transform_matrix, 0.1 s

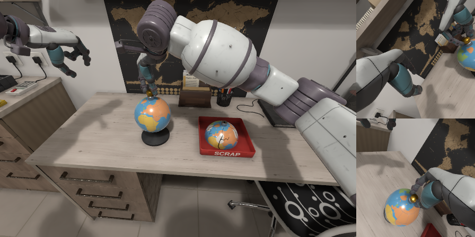R 781 0 255, -1 -1 -100, 98 20 -1, 0, tips 7 43 153, 38 72 155, 9 55 88. L 838 243 341, 43 1 -90, -71 62 -33, 27, tips 21 -25 153, 22 -91 155, 8 -54 93. Base. Camera 252 -15 528, 76 -14 -63, -18 -98 0
right matrix: -0.201 0.980 -0.013 0.781 0.980 0.201 -0.005 0.000 -0.003 -0.013 -1.000 0.255; gripper: 0.000; thumb: 0.007 0.043 0.153; index: 0.038 0.072 0.155; middle: 0.009 0.055 0.088
left matrix: -0.551 -0.713 0.434 0.838 -0.787 0.616 0.014 0.243 -0.278 -0.334 -0.901 0.341; gripper: 0.027; thumb: 0.021 -0.025 0.153; index: 0.022 -0.091 0.155; middle: 0.008 -0.054 0.093
base: 0.000 0.000 0.000

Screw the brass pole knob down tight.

right matrix: -0.201 0.980 -0.013 0.781 0.980 0.201 -0.006 0.000 -0.003 -0.014 -1.000 0.255; thumb: 0.018 0.047 0.152; index: 0.032 0.066 0.152; middle: 0.009 0.055 0.087
left matrix: -0.551 -0.713 0.434 0.839 -0.787 0.616 0.014 0.242 -0.278 -0.334 -0.901 0.341; thumb: 0.022 -0.025 0.153; index: 0.022 -0.090 0.155
